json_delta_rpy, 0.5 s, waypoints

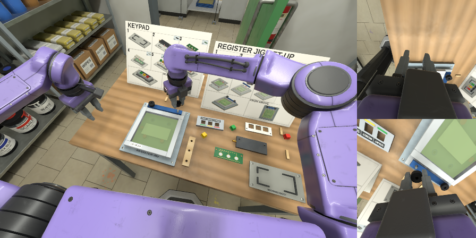R 501 66 988, 0 0 -100, -62 78 0, 27. L 389 375 1013, 0 0 -100, 95 -30 0, 36. Base. Head 8 57. Camera 120 9 1455, 54 8 -84, 14 -99 0

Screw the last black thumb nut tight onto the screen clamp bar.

{"right": {"position": {"x": 0.8, "y": -0.1, "z": -35.4}, "grip": 0.18}, "left": {"position": {"x": 0.1, "y": 0.2, "z": -0.4}, "rotation": {"roll": -0.3, "pitch": 0.0, "yaw": 0.0}}, "base": {"forward": -0.1, "left": 0.0, "turn_left": 0.0}, "head": {"pan": -0.1, "tilt": 0.2}}
